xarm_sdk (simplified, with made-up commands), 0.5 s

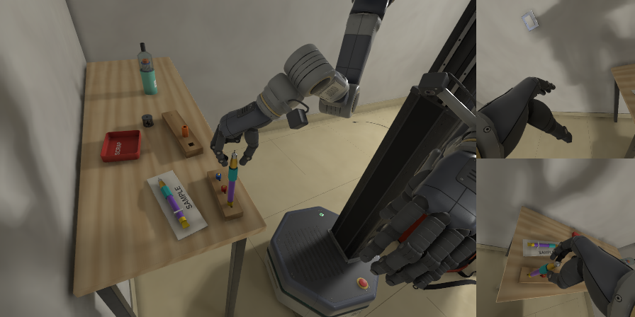R 512 62 959, 3 0 -100, 97 -26 3, 24, tips 15 27 124, 24 66 125, 6 67 125, -10 40 63, -21 39 59. L 377 331 1044, 34 -7 -94, -78 -58 -24, 96, tips 15 12 123, 21 -106 124, 4 -106 125, -13 -107 122, -28 -104 102. Base. Camera 629 454 1323, -23 -71 -66, -97 25 7
right.set_servo_cartesian([512.1, 61.8, 959.2, 178.4, -0.2, 74.9])
right.set_gripper_position(214)
right.move_thumb(15.1, 27.4, 124.2)
right.move_index(23.7, 66.4, 125.2)
right.move_middle(6.0, 66.7, 125.2)
right.move_ring(-10.1, 40.4, 63.0)
right.move_little(-21.2, 38.7, 58.9)
left.set_servo_cartesian([377.3, 330.8, 1043.6, -165.4, -14.6, -57.4])
left.set_gripper_position(850)
left.move_thumb(15.0, 12.0, 123.1)
left.move_index(21.1, -105.6, 124.2)
left.move_middle(4.0, -106.2, 125.3)
left.move_ring(-12.6, -106.9, 121.5)
left.move_little(-28.2, -104.4, 102.2)
base.move(0.0, 0.0, 0.0)

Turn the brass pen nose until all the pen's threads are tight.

right.set_servo_cartesian([512.1, 59.8, 960.2, 178.3, -0.1, 135.5])
right.move_thumb(15.3, 27.5, 124.3)
right.move_index(23.7, 67.2, 125.2)
right.move_middle(6.0, 67.2, 125.2)
right.move_ring(-10.0, 40.4, 66.1)
right.move_little(-20.8, 38.7, 59.4)
left.set_servo_cartesian([377.4, 331.0, 1043.5, -165.4, -14.5, -57.4])
base.move(0.0, -0.3, 0.0)
